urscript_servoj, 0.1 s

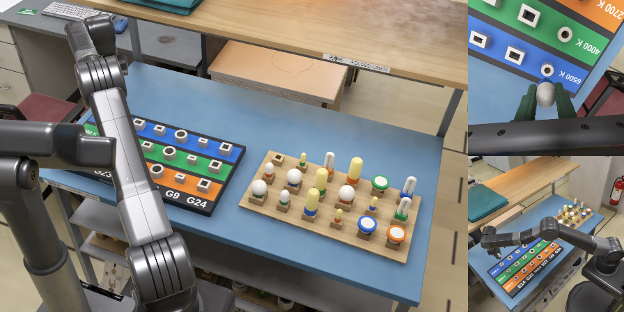R joints -44 69 26 0 85 -165, 634 471 1007, 0 0 -100, -50 87 0, 25. Torso joints 527. Base. Camera -411 -335 1997, 66 25 -71, 36 -93 1
servoj([-0.7734, 1.1968, 0.4533, 0.0015, 1.4902, -2.8874])
rq_move(198)
set_torso([0.527])
set_base([0.000, 0.000, 0.0000])

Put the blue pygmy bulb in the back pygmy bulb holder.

servoj([-0.7774, 1.2100, 0.4266, 0.0022, 1.5062, -2.9478])
rq_move(255)
set_base([0.000, 0.000, 0.0003])
